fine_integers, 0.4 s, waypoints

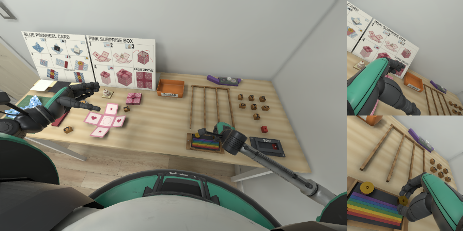R 352 -169 48, 0 1 -100, 98 -20 0, 19, tips 15 29 124, 24 62 125, 6 64 126, -10 42 58, -22 41 52. L 349 321 285, 43 -84 -34, -90 -44 -4, 96, tips 15 12 123, 21 -106 124, 4 -106 125, -13 -107 122, -28 -104 102. Base. Camera 80 8 618, 55 7 -84, 12 -99 0
35240,-16858,4845,-24248,-19896,-120,1937,1532,2868,12399,2406,6181,12538,649,6430,12561,-984,4199,5782,-2198,4136,5223,34934,32086,28521,18341,-11743,13234,9600,1503,1196,12309,2112,-10564,12424,397,-10618,12530,-1257,-10691,12154,-2813,-10439,10221,0,0,0

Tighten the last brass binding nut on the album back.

35131,-16726,4800,-29642,-10676,-1,374,1611,3680,12198,2308,5684,12338,570,5863,12328,-984,4323,5581,-2098,4051,5203,34941,32100,28519,18338,-11741,13237,9600,1502,1195,12310,2112,-10563,12425,397,-10616,12531,-1257,-10692,12153,-2813,-10438,10221,-9,12,3
